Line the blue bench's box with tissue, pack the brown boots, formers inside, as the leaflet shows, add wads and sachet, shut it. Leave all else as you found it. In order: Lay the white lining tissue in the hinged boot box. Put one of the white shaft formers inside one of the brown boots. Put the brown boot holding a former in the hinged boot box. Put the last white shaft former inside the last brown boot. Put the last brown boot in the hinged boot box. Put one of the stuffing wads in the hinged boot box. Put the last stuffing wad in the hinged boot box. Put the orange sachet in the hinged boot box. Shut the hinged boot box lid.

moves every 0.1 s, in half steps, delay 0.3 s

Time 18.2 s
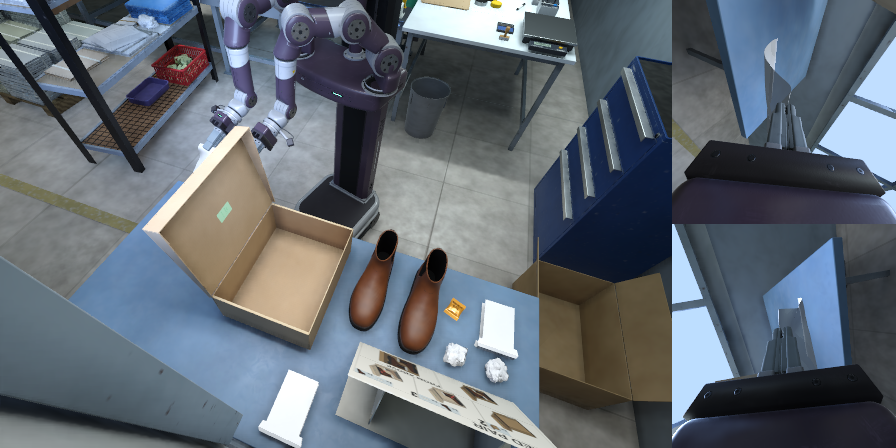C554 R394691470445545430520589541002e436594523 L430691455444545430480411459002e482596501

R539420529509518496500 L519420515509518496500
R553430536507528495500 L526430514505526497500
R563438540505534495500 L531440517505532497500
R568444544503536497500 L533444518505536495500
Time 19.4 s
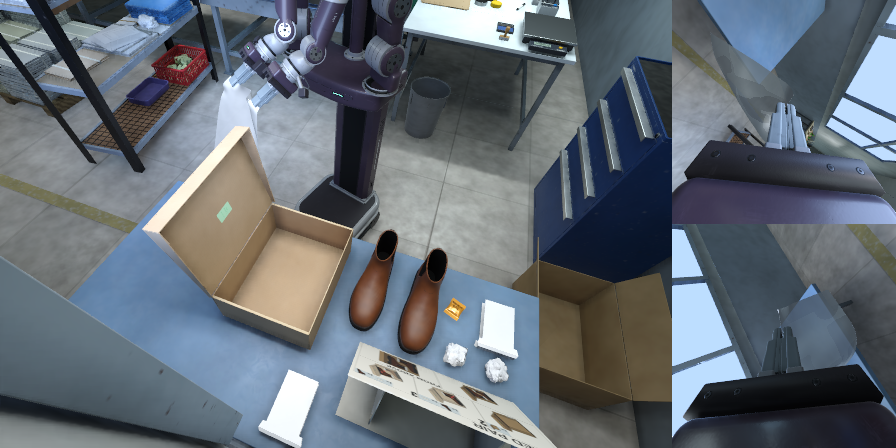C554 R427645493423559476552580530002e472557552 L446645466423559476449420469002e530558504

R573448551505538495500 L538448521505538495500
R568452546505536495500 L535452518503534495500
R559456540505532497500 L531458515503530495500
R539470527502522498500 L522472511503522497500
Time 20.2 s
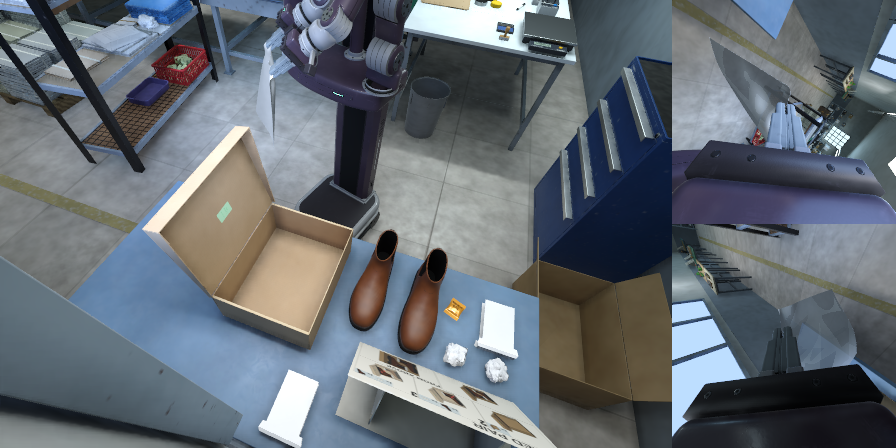C554 R453626510424563513565576507002e477555558 L460626473424563514436424493002e542553509

hold
hold
hold
R500500502 L500498502
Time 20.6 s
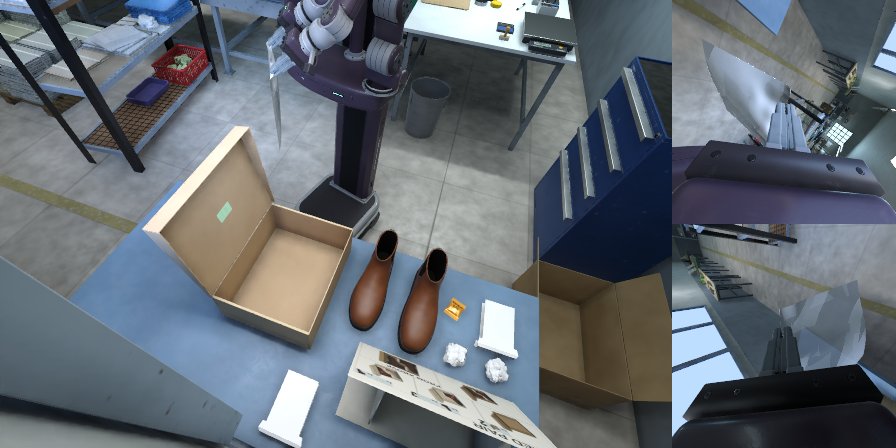C554 R454625511425564516565576506002e477555557 L460626473424563515435424494002e542553509

L498498502
hold
hold
hold
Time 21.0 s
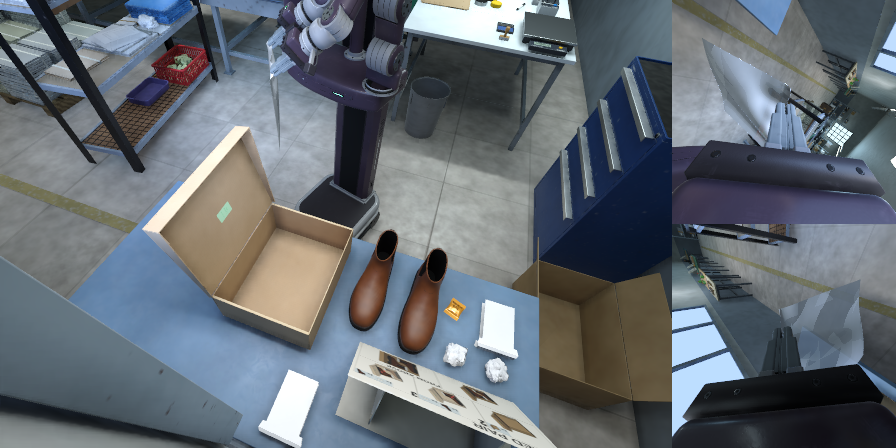C554 R454625511425564516565576506002e477555557 L460626473424563515435424494002e542553509

hold
hold
hold
hold
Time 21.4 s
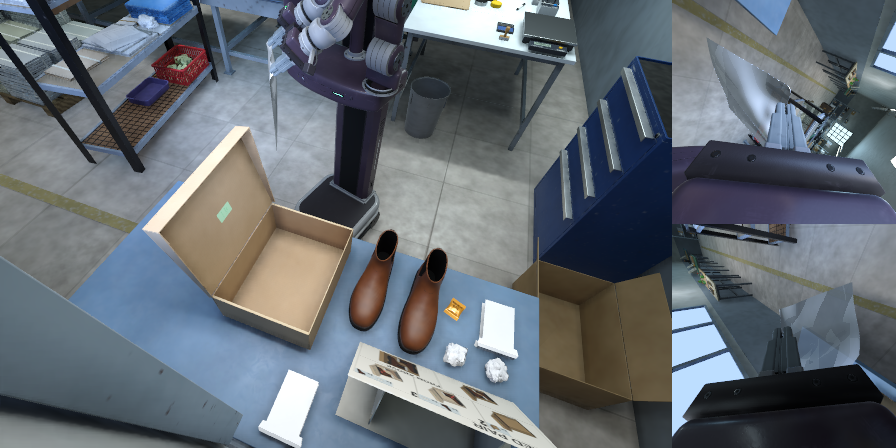C554 R454625511425564516565576506002e477555557 L460626473424563515435424494002e541553509

B501500501
B503499507
R498500502 B507497516
B512495526
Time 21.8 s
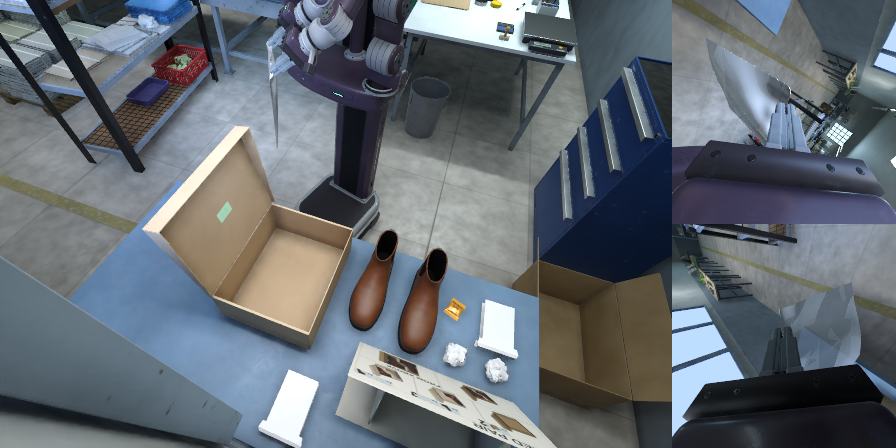C554 R454625511425564516565576506002e477555557 L460626473424563515435424494002e541553509

R496500499 B516493535
B520492543
B524491551
L498500500 B528490558
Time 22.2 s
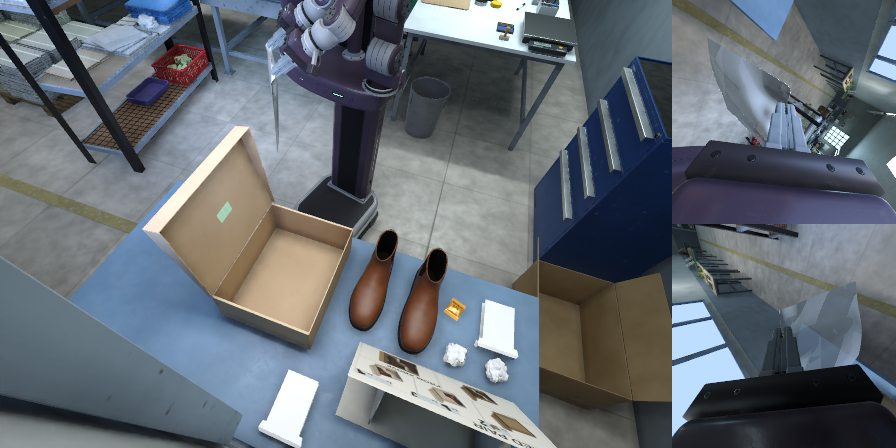C554 R454625507424564512565576509002e474555554 L462625469423563512436424491002e541553508

B531489565
B533489570
B535488574
B536488577
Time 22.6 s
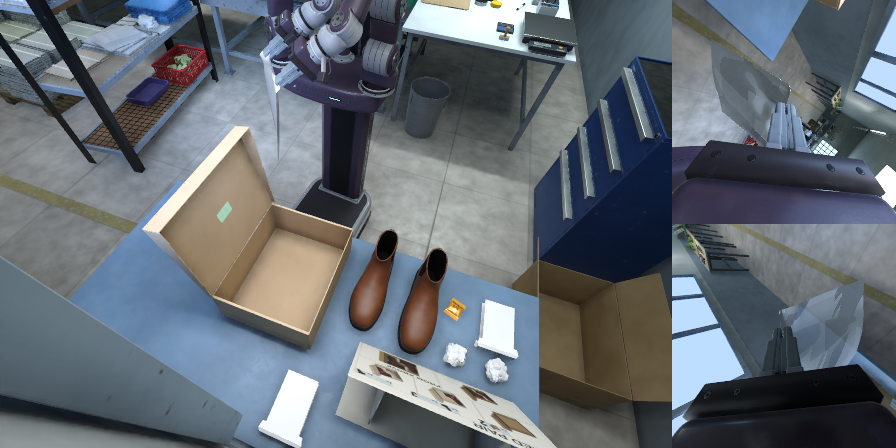C554 R453625489423564499562576520002e463555537 L466626453423563498438424480002e538553505

B537487579
B537487580
B538487580
B537488579
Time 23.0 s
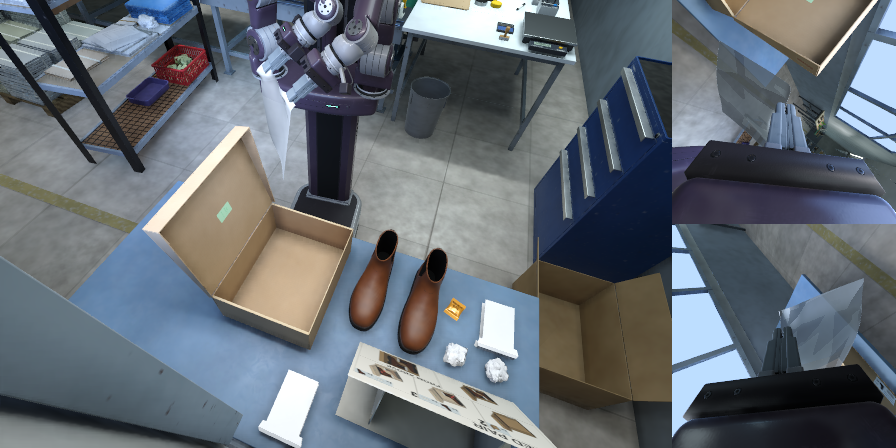C554 R456625469425564483557576532002e457555520 L476626437425563483443424468002e536553503

B536488576
B534488573
B532489568
B530490562
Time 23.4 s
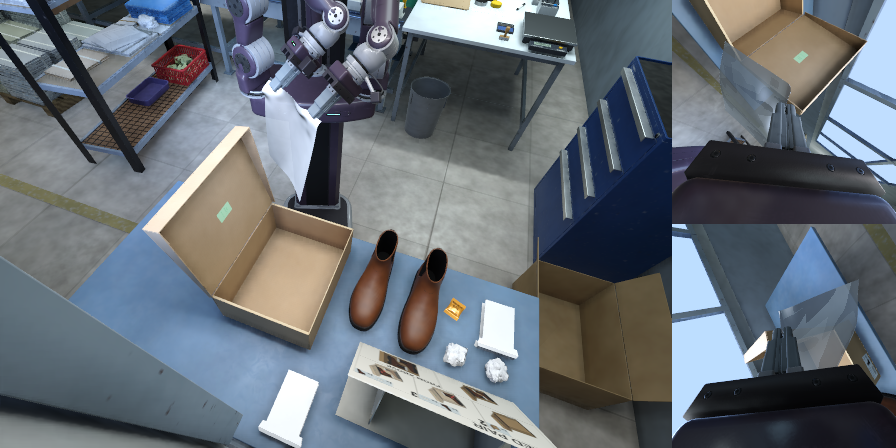C554 R466626443432564464546576546002e454555490 L494626418432563463454424454002e534553497

B526490555
B522491548
B518493540
B514495531
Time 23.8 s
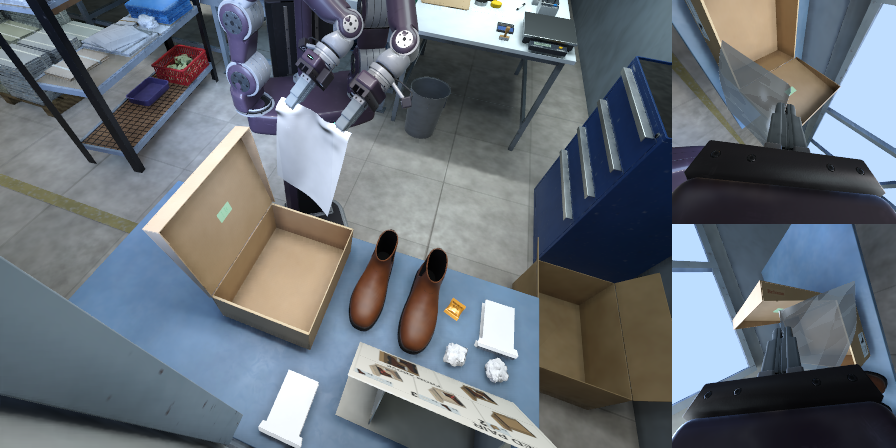C554 R478626426441564451536576554002e456555471 L511626407441563450464424446002e534553493

B510496522
B506498513
hold
hold
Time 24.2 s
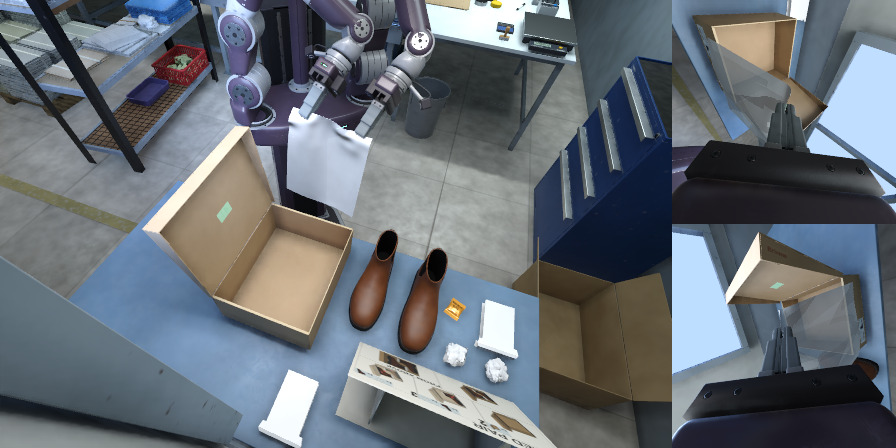C554 R485626419446564445530576558002e458555463 L520626403446563444470424442002e534553492

hold
hold
hold
hold
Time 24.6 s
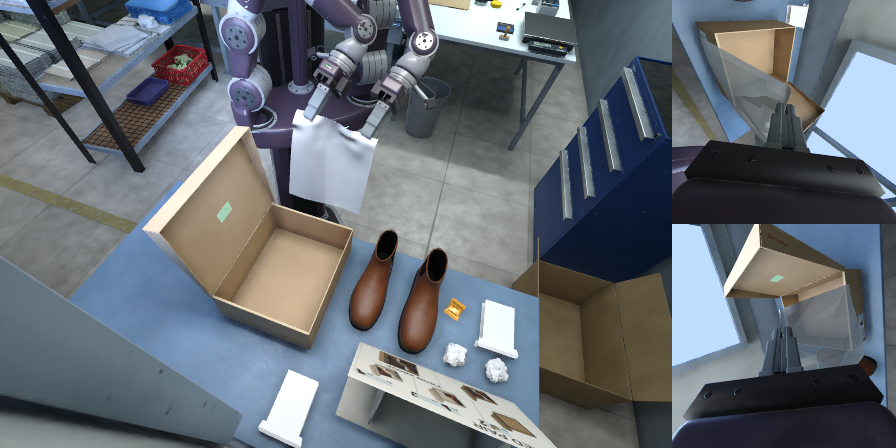C554 R487626417447564444529576559002e459555461 L522626403448563443472424442002e534553491

hold
hold
hold
hold
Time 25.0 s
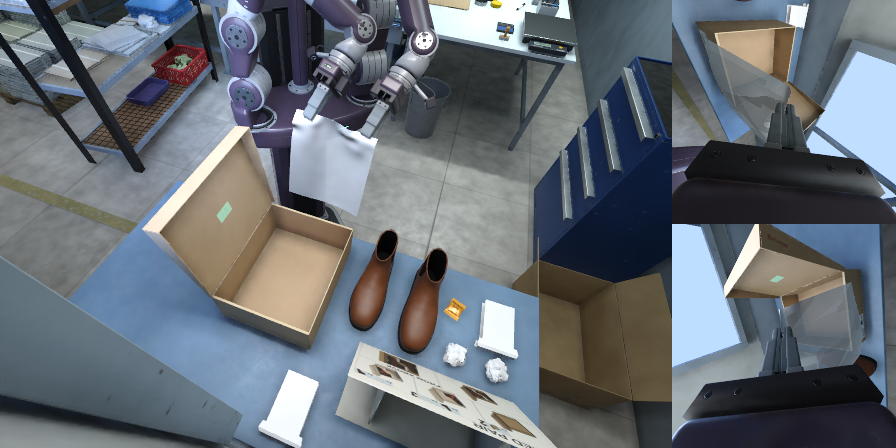C554 R487626417447564444529576559002e459555461 L522626403448563443472424442002e534553491

hold
hold
L498498500
R495500493 L495498493
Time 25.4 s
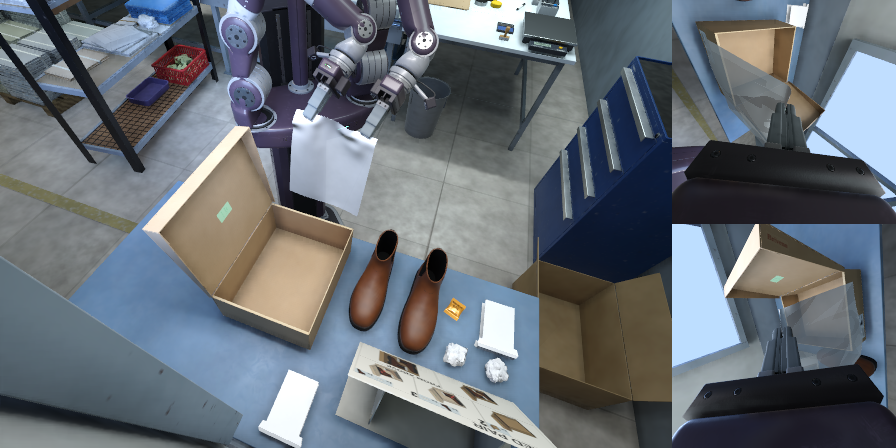C554 R487626417447564444529576559002e459555461 L522626403448563443472424442002e534553491

R490500481 L489498483
R477500456502498498500 L478498458502498498500
R466502433 L466498433
R455502416502496498500 L457498415502498498500
R453502408 L455498406502498498500
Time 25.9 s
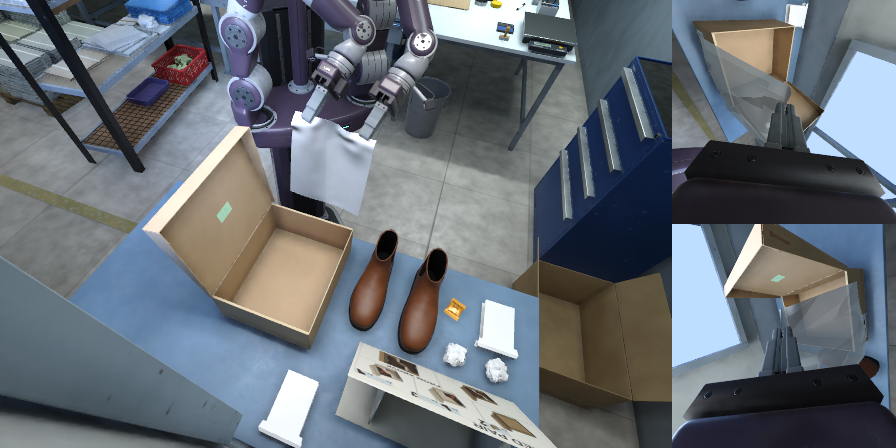C554 R486626414448564444529575559002e459555461 L521625400448564443471424441002e534553490

R453502408500496500500 L453498406
R454504410 L454500412498496500500
R453506414496498501500 L453502414496496501500
R453508416493498503500 L453506414493498503500
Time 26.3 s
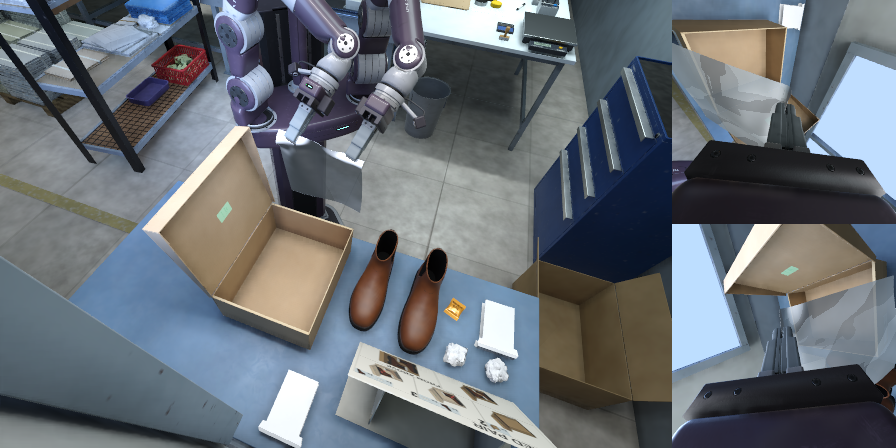C554 R476627395449566445529574561002e455554458 L512626381449566445471427439002e535556476

R455508416493498503500 L453508416493500503500
R455510416493498503500 L453510416493500503500
R455510418493498503500 L453510416491498504500
R455510418491498502500 L453510418491498504500
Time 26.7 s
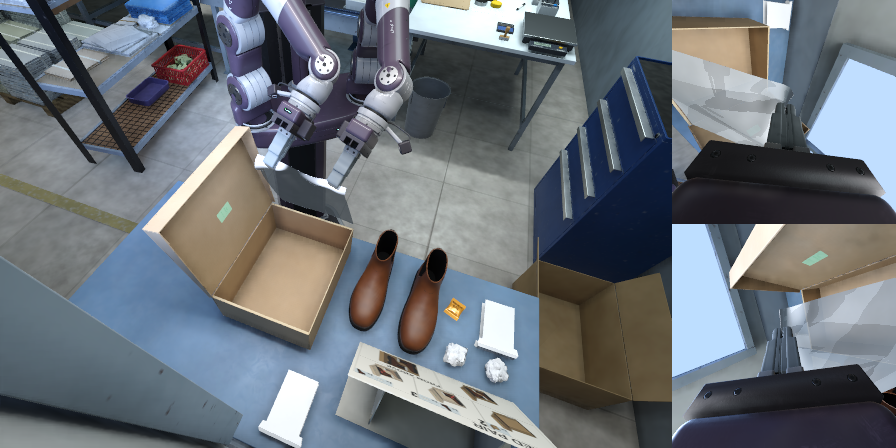C554 R465629373449564443528575560002e456555451 L500627359449565443472425440002e531565456

R456510421491498502500 L454510420491498502500
R459514425493500503500 L458514423493498503500
R467526437 L467526437493500503500
R476540452496498501500 L476538452
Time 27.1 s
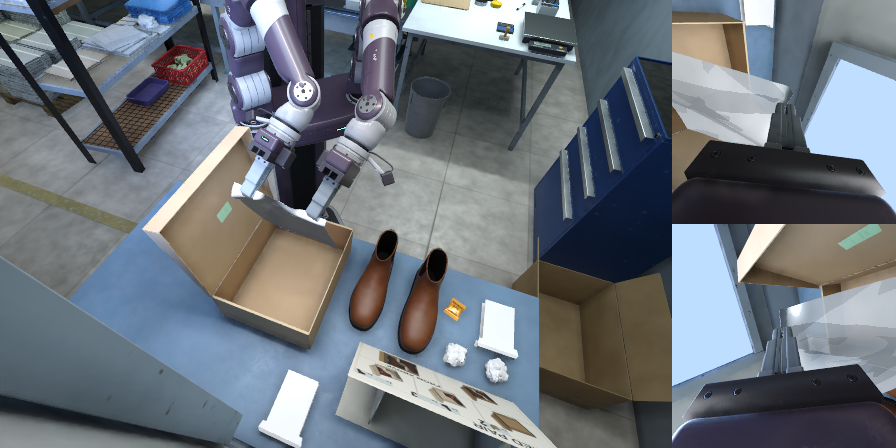C554 R456632357448561440527578557002e457557443 L491630343449562440473422443002e527573445

R485550466 L483548466
R489556475 L489556475
R492558480 L491558477
R492558480 L492558480
